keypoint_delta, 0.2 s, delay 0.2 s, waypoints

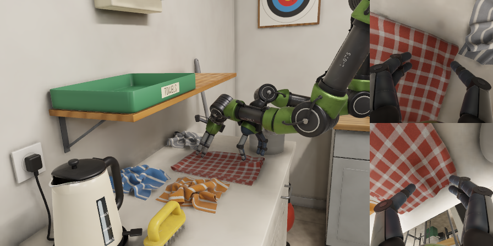R 239 436 1094, 2 100 1, 86 -2 50, 66, tips 0 -40 145, 12 43 147, -12 43 147. L 55 435 1189, -41 90 18, 26 -7 96, 78, tips 0 48 146, 12 -47 146, -12 -47 147. Base. Camera 482, -1 26 96, 100 5 0

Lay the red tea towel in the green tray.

R496508498490500493510500507t500493500i500505500m500505500 L475504505523512495529512485t500500500i500500500m500500500 B500500499
